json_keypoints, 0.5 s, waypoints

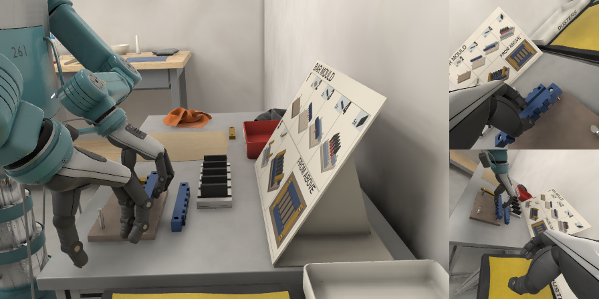R 380 -420 127, 0 0 -100, 65 76 0, 51, tips 15 14 124, 21 80 125, 4 80 125. L 373 -127 52, 0 0 -100, -100 2 0, 13, tips 16 -34 123, 21 -62 125, 4 -62 125. Base. Camera 527 -821 383, 0 94 -34, 100 -1 -3
{"right": {"points": [379.7, -421.0, 247.3, 356.9, -447.3, 127.2, 402.5, -393.5, 127.4], "thumb": [15.2, 14.1, 124.2], "index": [21.1, 79.6, 125.1], "middle": [4.1, 79.7, 124.9]}, "left": {"points": [372.3, -126.1, 172.4, 356.2, -126.1, 52.4, 388.9, -126.9, 52.4], "thumb": [15.7, -34.3, 123.2], "index": [20.8, -61.8, 124.9], "middle": [4.2, -62.0, 124.8]}, "base": [0.0, 0.0, 0.000]}

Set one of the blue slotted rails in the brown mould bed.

{"right": {"points": [379.5, -420.9, 247.6, 356.7, -447.4, 127.4, 402.4, -393.4, 127.7], "thumb": [14.8, 13.8, 124.0], "index": [21.0, 79.7, 125.1], "middle": [4.2, 79.7, 124.9]}, "left": {"points": [372.3, -125.9, 160.7, 362.6, -126.2, 40.6, 382.6, -126.6, 40.7], "thumb": [17.7, -56.3, 114.1], "index": [20.2, -46.9, 119.0], "middle": [4.5, -53.9, 121.1]}}
